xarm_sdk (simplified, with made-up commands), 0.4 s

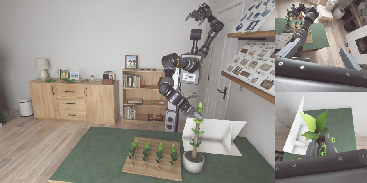R 197 -751 1177, 67 42 -62, 53 -85 1, 21. L 27 -176 1772, -32 -74 -59, -93 13 35, 110. Base. Camera 249 -1785 1627, -39 87 -29, 91 41 1
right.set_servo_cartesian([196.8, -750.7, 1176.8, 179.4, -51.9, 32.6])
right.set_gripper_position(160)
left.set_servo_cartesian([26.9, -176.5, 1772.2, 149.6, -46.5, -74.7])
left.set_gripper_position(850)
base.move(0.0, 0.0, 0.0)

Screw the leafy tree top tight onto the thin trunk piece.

right.set_servo_cartesian([197.5, -749.2, 1179.5, 179.9, -52.0, -13.2])
right.set_gripper_position(0)
left.set_servo_cartesian([29.6, -175.6, 1772.1, 149.4, -46.5, -74.6])
base.move(0.1, -0.2, 0.0)
